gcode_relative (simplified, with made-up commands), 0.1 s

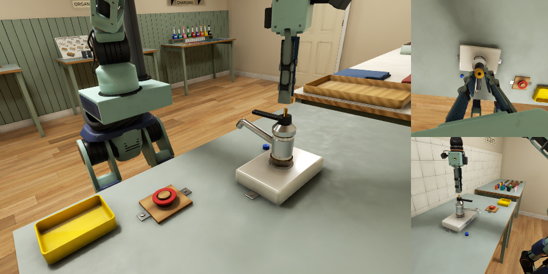R 586 153 222, 1 0 -100, 37 -93 0, 24. Base. Camera 862 -307 374, -70 57 -44, 65 75 -6

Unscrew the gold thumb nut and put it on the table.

G91 G1 X-8.2 Y-7.4 Z6.8 A-0.3 B-0.1 C-10.5 S15.4
